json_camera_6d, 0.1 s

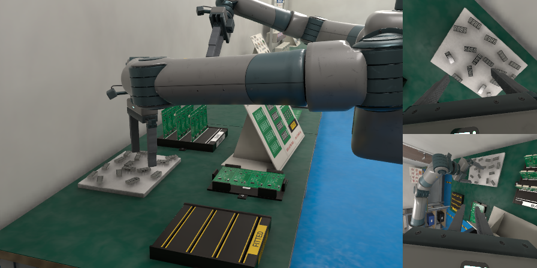R 33 -244 1350, -23 88 -43, 22 47 85, 30. L -174 64 1259, 0 95 30, -48 -26 84, 128. Base. Camera 516, 1 -95 -30
{"right": {"position": [0.033, -0.244, 1.350], "rotation": [-0.950, -0.100, 0.295, 0.216, 0.473, 0.854], "gripper": 0.030}, "left": {"position": [-0.174, 0.064, 1.259], "rotation": [-0.878, 0.140, -0.457, -0.478, -0.265, 0.838], "gripper": 0.128}, "base": [0.000, 0.000, 0.000]}

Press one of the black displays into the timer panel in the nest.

{"right": {"position": [0.033, -0.244, 1.351], "rotation": [-0.950, -0.100, 0.296, 0.216, 0.473, 0.854], "gripper": 0.030}, "left": {"position": [-0.174, 0.064, 1.259], "rotation": [-0.878, 0.139, -0.459, -0.479, -0.265, 0.837], "gripper": 0.128}, "base": [0.000, 0.000, 0.000]}
